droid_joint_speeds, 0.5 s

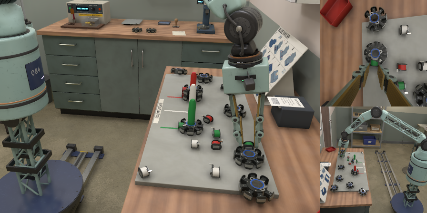R joints 19 63 74 0 32 80, 991 -333 906, 18 -6 -98, -97 16 -19, 30. Torso joints 262. Base. Camera 806 -1071 1384, -10 88 -46, 99 12 1

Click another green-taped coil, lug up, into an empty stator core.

[-0.01, 0.15, -0.39, -0.06, 0.55, 0.04, 1.00, 0.000, 0.000, 0.000, 0.000]
